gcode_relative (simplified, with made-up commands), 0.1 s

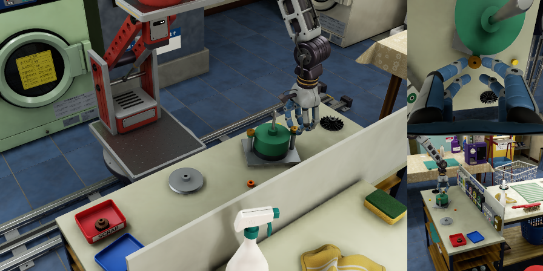R 815 107 98, -1 0 -100, -99 13 1, 23, tips 18 -20 147, 18 19 147, -18 16 147, -18 -17 147. Base. Camera 1548 -766 911, -65 45 -61, 57 82 0

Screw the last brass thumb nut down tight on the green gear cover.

G91 G1 X2.9 Y-1.5 Z0.1 A0.0 B0.0 C-11.2 S7.3
M100 (thumb) 0.2 5.3 -1.8
M100 (index) 0.0 -5.7 -2.2
M100 (middle) 0.0 -4.2 -2.5
M100 (ring) 0.0 3.5 -2.9
